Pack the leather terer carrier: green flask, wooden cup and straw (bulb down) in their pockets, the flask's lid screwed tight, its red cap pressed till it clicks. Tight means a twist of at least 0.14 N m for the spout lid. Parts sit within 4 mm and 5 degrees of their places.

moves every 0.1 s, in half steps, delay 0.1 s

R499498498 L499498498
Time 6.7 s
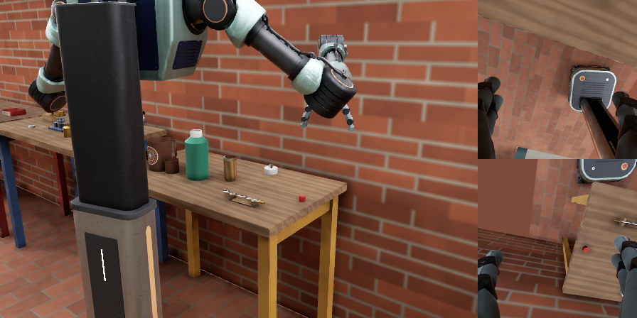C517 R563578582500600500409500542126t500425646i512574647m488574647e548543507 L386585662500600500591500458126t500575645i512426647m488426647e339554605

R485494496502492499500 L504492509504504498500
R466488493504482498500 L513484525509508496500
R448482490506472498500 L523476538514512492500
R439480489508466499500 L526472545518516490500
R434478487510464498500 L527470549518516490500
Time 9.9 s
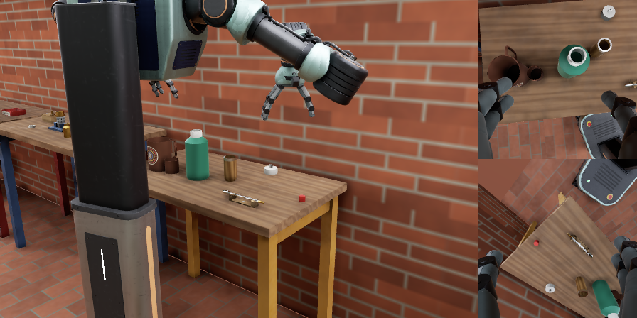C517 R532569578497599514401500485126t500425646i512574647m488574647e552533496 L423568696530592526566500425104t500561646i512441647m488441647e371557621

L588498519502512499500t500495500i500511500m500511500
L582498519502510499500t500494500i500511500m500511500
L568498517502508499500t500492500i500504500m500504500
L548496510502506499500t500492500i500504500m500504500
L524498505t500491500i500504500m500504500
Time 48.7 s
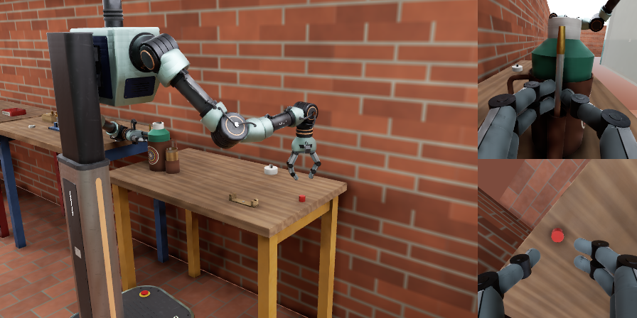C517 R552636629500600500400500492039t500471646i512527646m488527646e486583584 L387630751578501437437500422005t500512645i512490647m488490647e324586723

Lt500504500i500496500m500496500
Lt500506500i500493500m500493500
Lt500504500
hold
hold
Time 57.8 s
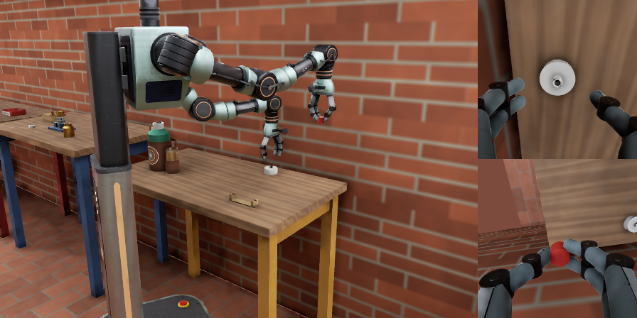C517 R573588656499600500429499571013t500485644i512515646m488516646e509549613 L530641714500600501436500424077t500548645i512454647m488454647e453583687

hold
hold
hold
hold
hold
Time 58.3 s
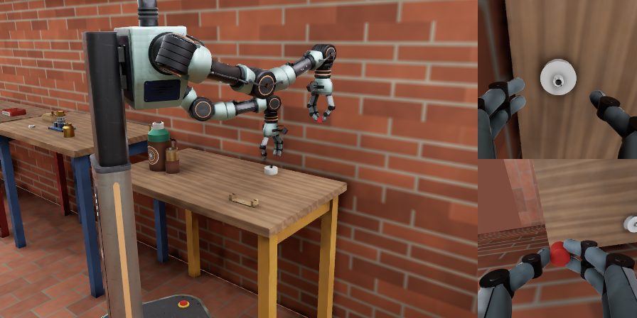C517 R572587658500600500429500571013t500485644i512515646m488516646e510549612 L529641715500600500436500424077t500548645i512454647m488454647e454583687

hold
hold
hold
L493520499
L491544499
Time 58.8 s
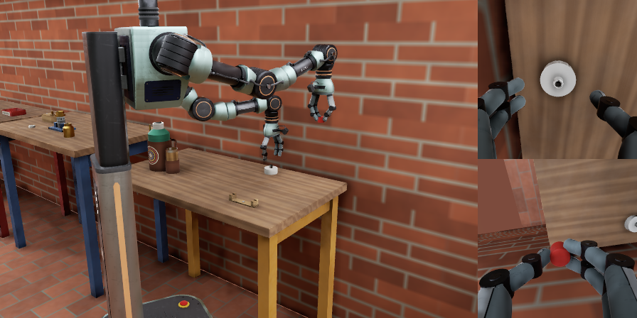C517 R572587657500600500429500571013t500485644i512515646m488516646e510549612 L529641715500600500436500424077t500548645i512454647m488454647e454583687

L493554499
L497552499
L497544499
L497532499t500495500i500504500m500504500
L499516498t500487500i500512500m500511500
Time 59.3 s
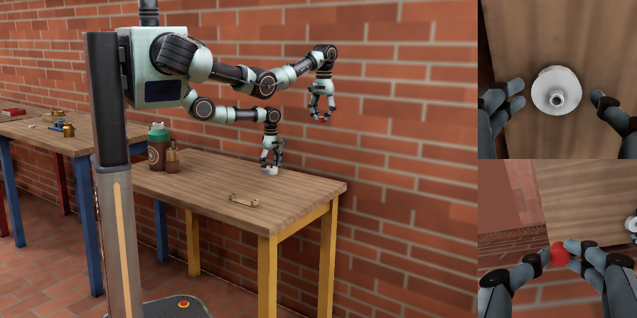C517 R573587657499600500429500571013t500485644i512515646m488516646e510549612 L528655715500600500436500424077t500548645i512454647m488454647e454582688

L499506498t500488500m500511500
Lt500489500i500512500m500512500
Lt500499500i500501500m500501500
Lt500491498i500507499m500506499
Lt500482495i500513497m500512497
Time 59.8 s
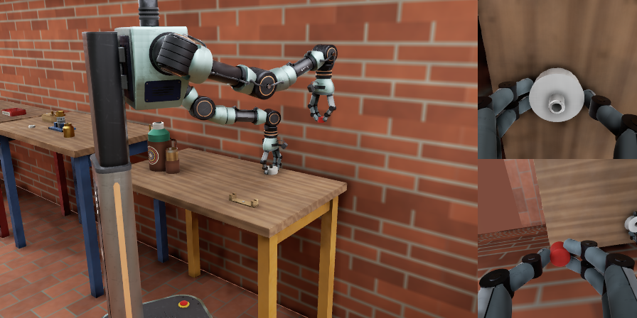C517 R573587657499600500429500571013t500485644i512515646m488516646e510549612 L529657715500600500436500424056t500537646i512464647m488464647e455582688

Lt500476493i500518496m500517496
Lt500478494i500518496
Lt500477494i500520496m500518496
L497496497
hold
hold
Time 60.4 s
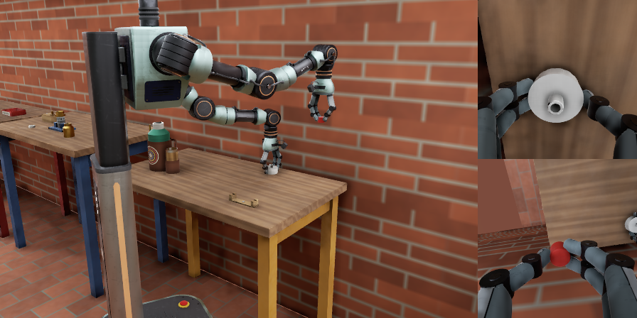C517 R573587657499600500429500571013t500485644i512515646m488516646e510549612 L528657715500600500436500424052t500534645i512465647m488466646e455582688

hold
L499474498
L501448497500498500500
L511428489500490500500
L521414482500482500500
L530408479500474500500
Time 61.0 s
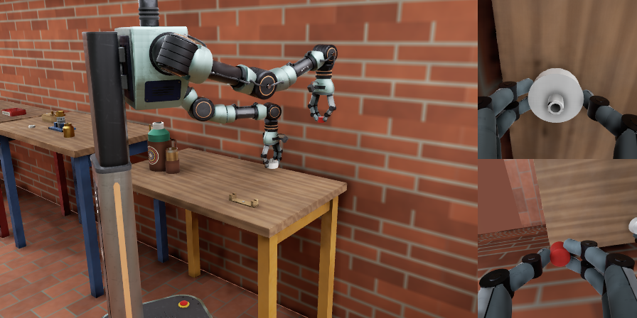C517 R573587657499600500429500571013t500485644i512515646m488516646e510549612 L530648714500600500438500422052t500534645i512465647m488466646e454583686

L535410474501470502500
L538410471501470502500
L536412472500470500500
L535412474500470500500
L537408474500470500500
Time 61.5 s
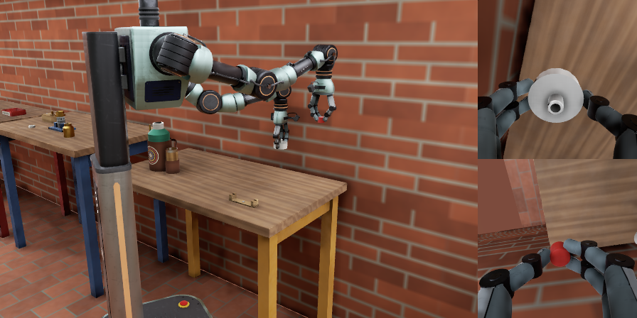C517 R573587657499600500429500571013t500485644i512515646m488516646e510549612 L539624707500600500461500408052t500534645i512465647m488466646e463574683

L536410472498470501500
L532416473498472501500
L526430480500476500500
L518452486500484500500
L509472492500492500500
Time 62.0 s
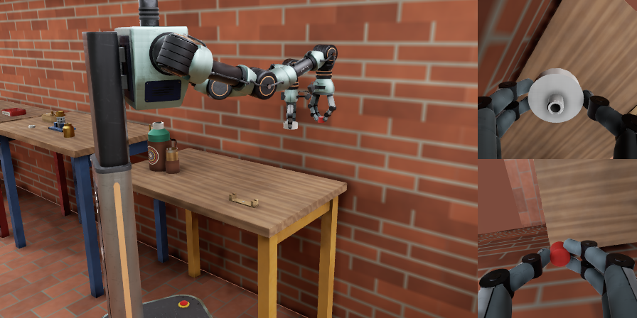C517 R573587657499600500429500571013t500485644i512515646m488516646e510549612 L549601701500600500487500401052t500534645i512465647m488466646e473560682

hold
hold
L496498500499500498500
hold
hold
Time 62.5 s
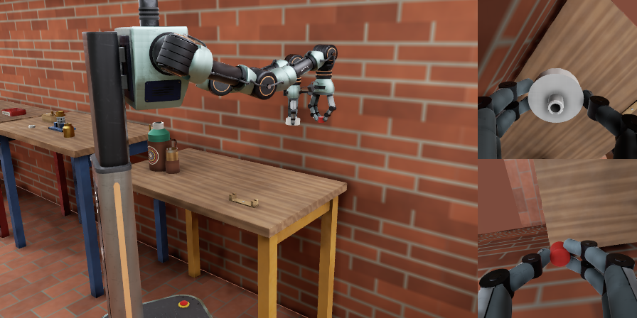C517 R573587657499600500429500571013t500485644i512515646m488516646e510549612 L550598700500600500490500400052t500534645i512465647m488466646e474557682

hold
Rt500518492i500484493m500482492
hold
L496500500
hold
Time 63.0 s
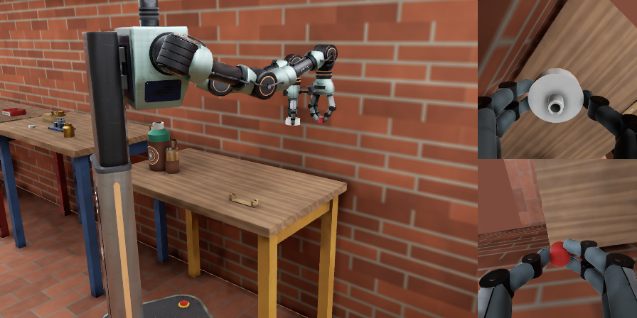C517 R573587657499600500429500571013t500485645i512515645m488516645e510549612 L550598700500600500490500400052t500534645i512465647m488466646e474557682

hold
hold
B498500503
B493502511
B484505523
B476507535
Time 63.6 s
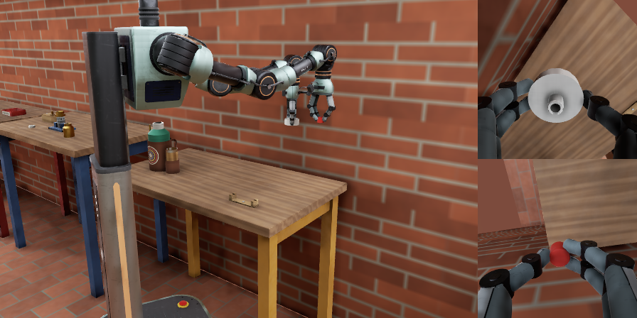C517 R572588659499600500428499570013t500485645i512515645m488516645e508549613 L548599701500600500492500400052t500534645i512465647m488466646e472558683

B468508547
B462509556
B457511564
B453512570
B449512576
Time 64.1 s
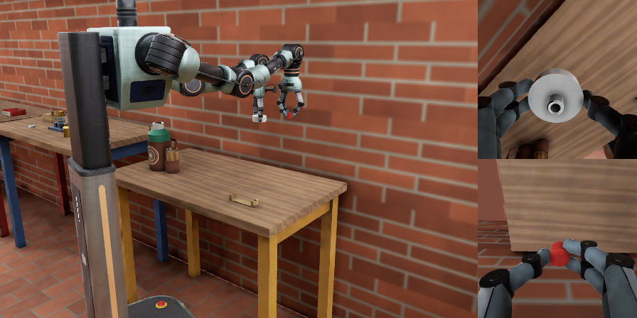C517 R541587684500600500417500556013t500485645i512515645m488516645e488549627 L511598721500600499510499401051t500534645i512465647m488466646e440558688

B448511577
B448511577
B451511573
B453511571
B458510563
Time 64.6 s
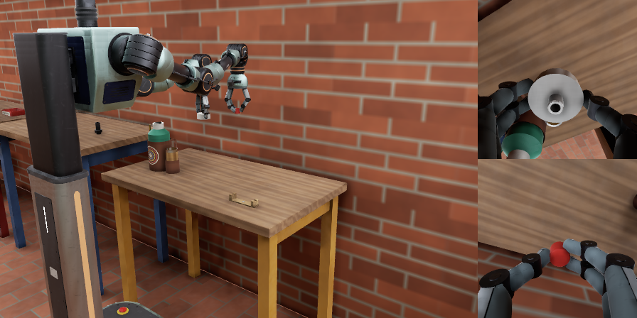C517 R487587710500600499404500529013t500485645i512515645m488516645e453549641 L447598738500600499538499408051t500534645i512465647m488466646e389558686

L504500498501500502500 B463509556
B469508547
B477506536
B485504523
L506498498 B494502510
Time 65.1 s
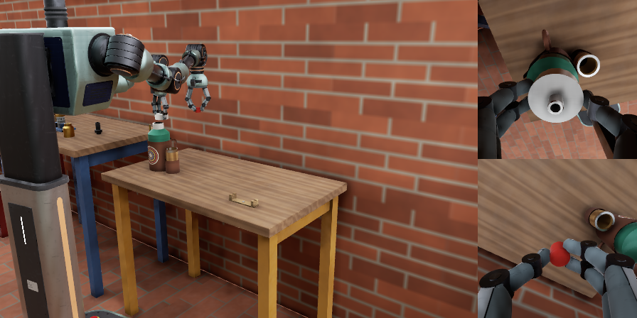C517 R447587719500600499401500510013t500485645i512515645m488516645e428549645 L403598738500600500555500417051t500534645i512465647m488466646e356557677

hold
hold
hold
hold
hold
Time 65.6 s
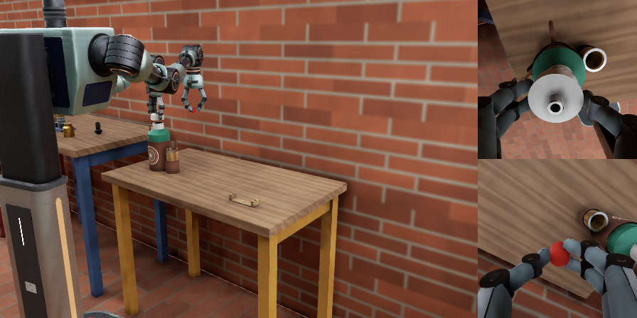C517 R445588720500600499400500509013t500485645i512515645m488516645e426549645 L400599739500600500557500418051t500534645i512465647m488466646e353557675

hold
hold
hold
hold
L503508497
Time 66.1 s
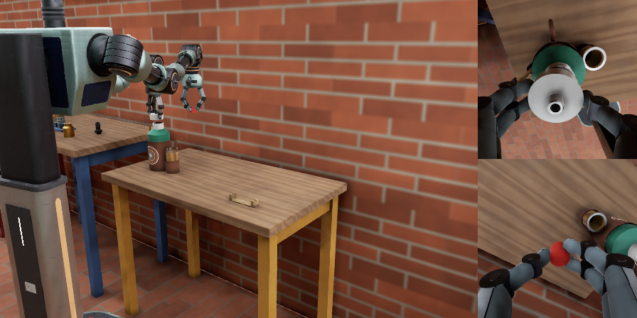C517 R444587720500600500400500509013t500485645i512515645m488516645e425549645 L400598738500600500557500418051t500534645i512465647m488466646e353557675

L507516495
L504518494
L500516496
L499518498
L499518498
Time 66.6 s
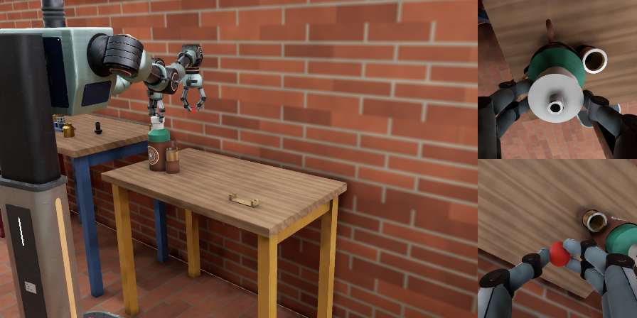C517 R444587720500600500400500509013t500485645i512515645m488516645e425549645 L401602738500600500557500418051t500534645i512465647m488466646e353558675

L498516496
L498512496
L498506496
hold
hold
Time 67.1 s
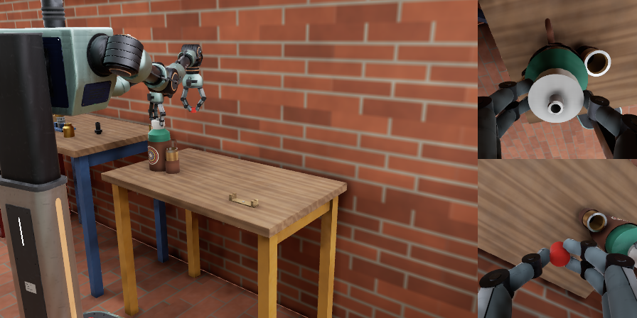C517 R444587720500600500400500509013t500485645i512515645m488516645e425549645 L401606738500600500557500418051t500534645i512465646m488466646e353559674

hold
L497504497500516500500
L497506497500536500500
L498506496498566501500
L498506496498590501500
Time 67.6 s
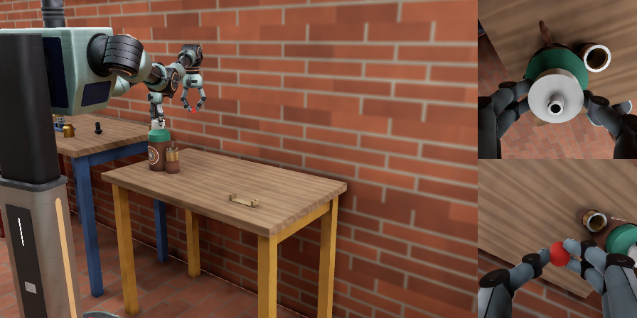C517 R444587720500600500400500509013t500485645i512515645m488516645e425549645 L401606738500600501540501408051t500534645i512465646m488466646e353559674

L498506496500602500500
L498506496500608500500
L498506496498606501500
L498506496498606501500
L498506496498606501500
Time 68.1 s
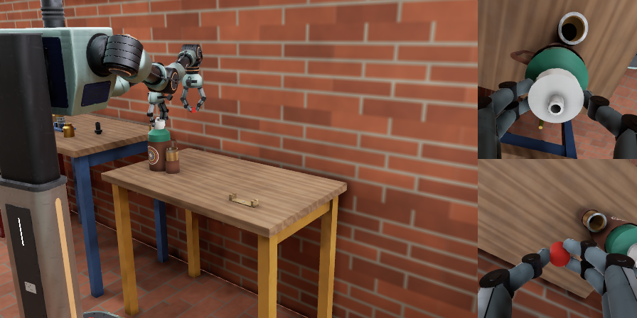C517 R444587720500600500400500509013t500485645i512515645m488516645e425549645 L401606738500600500450500414051t500534645i512465646m488466646e353559674

L500506496498608501500
L500506496500606500500
L500506496500606500500
L499506494501608502500
L499506494499608503500
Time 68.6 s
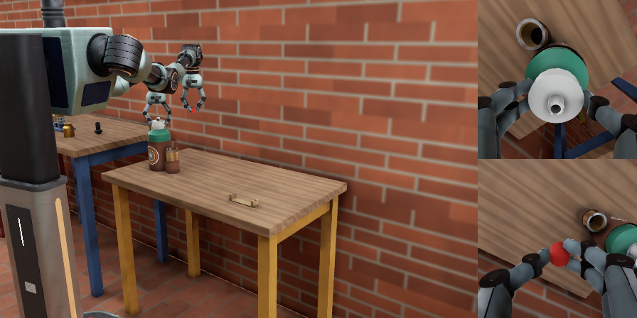C517 R444587720500600500400500509013t500485645i512515645m488516645e425549645 L401607738500600501400500495051t500534645i512465646m488466646e353559674

L499506494498606501500
L499506494498606501500
L499506494501606502500
L499506494501608502500
L497506493498606501500
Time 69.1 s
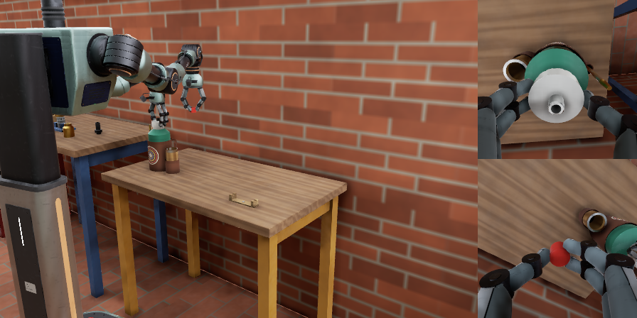C517 R444587720500600500400500509013t500485645i512515645m488516645e425549645 L401607738500600501441499580051t500534645i512465646m488466646e353559674

L497506493498604501500
L498506494499606503500
L498506494501602502500t500482496i500515497m500513498
L498504494500574500500t500494499i500505499m500504499
L498500494498544501500t500501500i500499500m500499500
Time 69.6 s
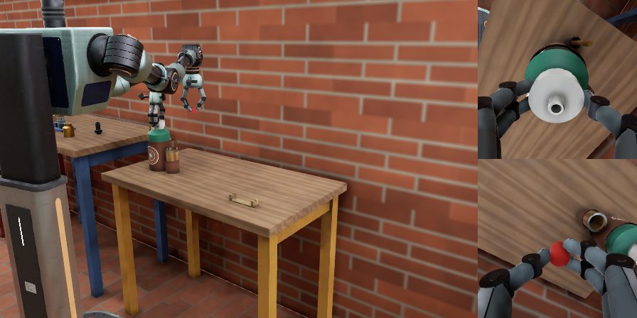C517 R444587720500600500400500509013t500485645i512515645m488516645e425549645 L401607738500600501529499596052t500534645i512465646m488466646e353559674

L498500494498520501500t500502500i500498500m500498500
Lt500502500i500497500m500496500
Lt500503500i500496500m500495500
Lt500507500i500493500m500493500
Lt500507500
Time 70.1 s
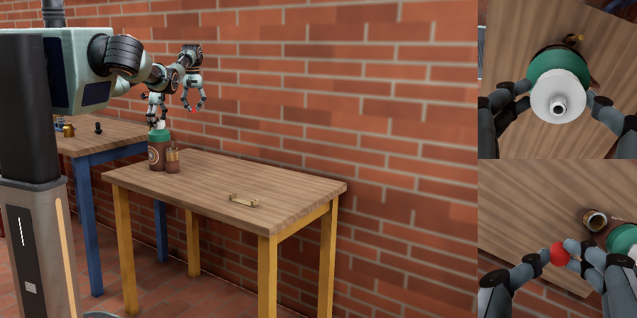C517 R444587720500600500400500509013t500485645i512515645m488516645e425549645 L401607738500600500541500591061t500539645i512462646m488462646e353559674

hold
L497496497500492500500t500501500
L497496499500478500500
L499496498502452499500
L498496496502420499500
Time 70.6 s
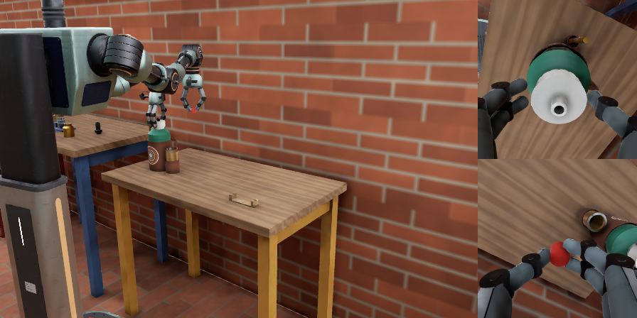C517 R444587720500600499400500509013t500485645i512515645m488516645e425549645 L401607738500600500530500595070t500544645i512457646m488458646e353559674

L498498494500398500500
L498498496500396500500
L499498498500394500500
L498498496500394500500
L497498497500394500500
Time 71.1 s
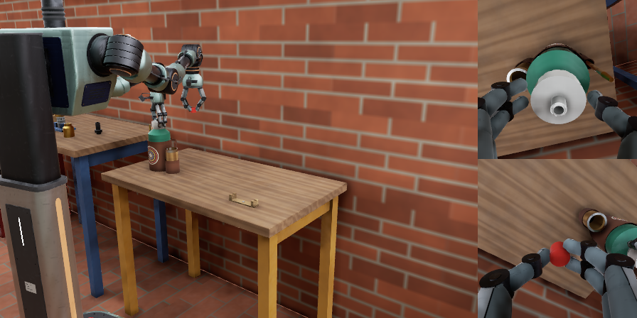C517 R444587720500600500400500509013t500485645i512515645m488516645e425549645 L401607738499600500441499581070t500544645i512457646m488458646e353559674

L497498497500392500500
L498496496500394500500
L498496496502394499500
L499498498502392499500
L498498496500394500500
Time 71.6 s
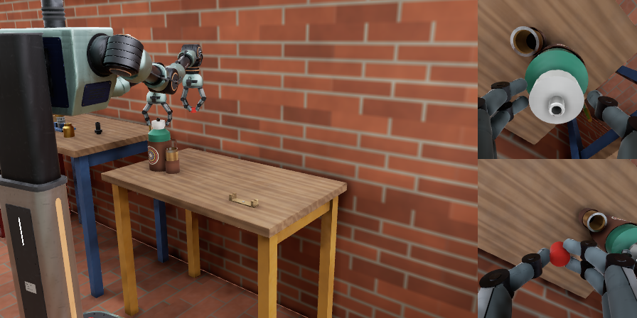C517 R444587720500600500400500509013t500485645i512515645m488516645e425549645 L401607738499600500400499492070t500544645i512457646m488458646e353559674

L497498497500394500500
L497498497500394500500
L499498498500394500500
L499496498500392500500
L498496496502392499500
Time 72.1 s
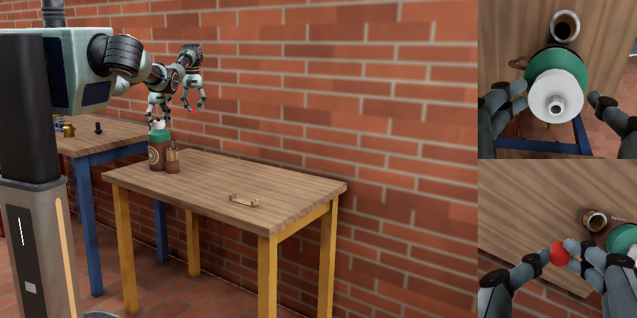C517 R444587720500600500400500509013t500485645i512515645m488516645e425549645 L401607738499600499452499412070t500544645i512457646m488458646e353558675

L496498495502394499500
L498500496500394500500
L498498496500394500500
L498496496500392500500
L498498496500392500500
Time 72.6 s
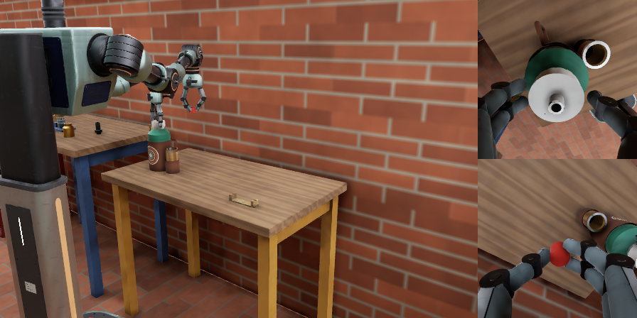C517 R444587720500600500400500509013t500485645i512515645m488516645e425549645 L401607738500600500548500412070t500544645i512457646m488458646e353559675

L497498499502392499500
L497498499502394499500
L498498496500392500500
L498498496500394500500
L498498496500392500500
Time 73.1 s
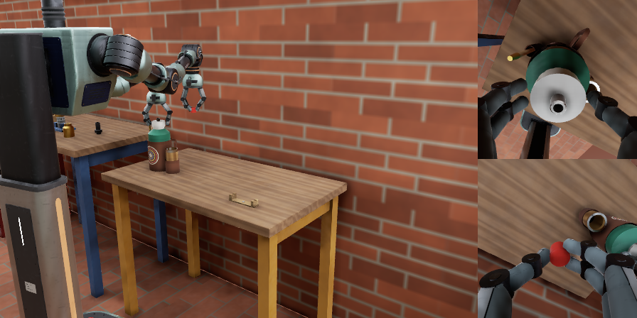C517 R444587720500600500400500509013t500485645i512515645m488516645e425549645 L401607738500600500600500494070t500544645i512457646m488458646e353559674

L498498496500392500500
Ri500485494m500483493 L498498496500410500500t500491500i500509500m500509500
L498496496500444500500t500488500i500512500m500512500
L498496496500474500500t500488500i500512500m500512500
L498498496500490500500t500499500i500500501m500500501
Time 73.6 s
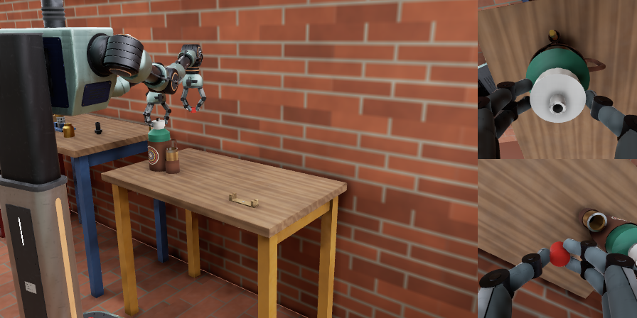C517 R444587720500600500400500509013t500485645i512515645m488516645e425549645 L401607738500600500577500564055t500537645i512465646m488465646e353559674

Lt500492498i500504499m500504499
Lt500482496i500511498m500510498
Lt500478494i500516496m500515496
L498500496500508500500m500514497
L497504497500524500500t500476494i500520496m500519496
